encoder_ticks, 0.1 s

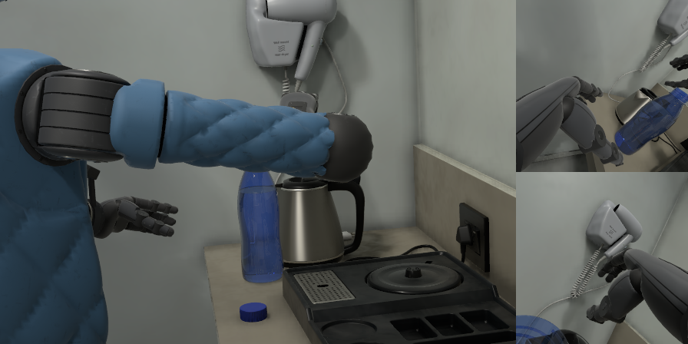R joints 80 39 -84 94 156 25 -74, 698 -84 259, 69 45 -57, 53 23 82, 58, tips 17 9 124, 27 84 125, 6 84 125, -16 85 121. L joints 41 31 -81 131 -32 -87 152, 452 30 122, 63 -68 -37, -73 -68 0, 96, tips 17 13 121, 29 -106 123, 6 -107 125, -18 -107 121. Torso joints 334. Camera -579 -1041 483, 76 63 -19, 63 -78 -7
2958,2497,1098,3120,3818,2335,1208,58,17,9,124,27,84,125,6,84,125,-16,85,121,2510,2400,1123,3539,1685,1063,3783,96,17,13,121,29,-106,123,6,-107,125,-18,-107,121,334

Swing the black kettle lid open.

3077,2504,948,3115,3779,2278,1215,58,17,9,124,27,83,125,6,84,125,-16,84,121,2510,2400,1123,3538,1685,1064,3783,96,17,13,121,29,-106,123,6,-107,125,-18,-107,121,335
